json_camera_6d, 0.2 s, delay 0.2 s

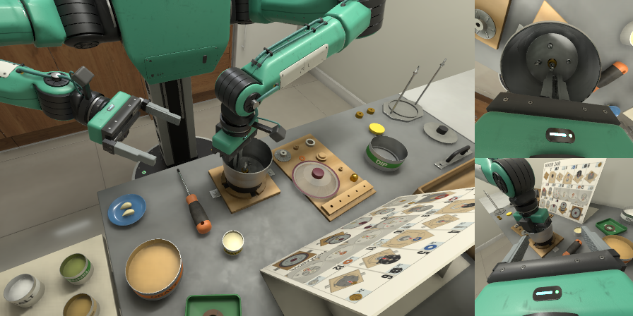R -148 -40 524, 92 38 8, -23 71 -67, 110. L -9 16 646, -6 67 74, -58 58 -57, 7. Base. Camera 550, 6 -67 -74
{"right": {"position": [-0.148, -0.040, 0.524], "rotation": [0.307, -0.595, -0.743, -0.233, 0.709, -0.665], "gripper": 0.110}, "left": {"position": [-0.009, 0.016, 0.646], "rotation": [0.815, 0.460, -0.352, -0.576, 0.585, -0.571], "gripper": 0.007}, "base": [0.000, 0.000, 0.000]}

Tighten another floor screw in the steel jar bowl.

{"right": {"position": [-0.148, -0.040, 0.524], "rotation": [0.308, -0.595, -0.742, -0.233, 0.709, -0.665], "gripper": 0.110}, "left": {"position": [-0.009, 0.016, 0.646], "rotation": [0.816, 0.460, -0.351, -0.576, 0.584, -0.572], "gripper": 0.022}, "base": [0.000, 0.000, 0.000]}
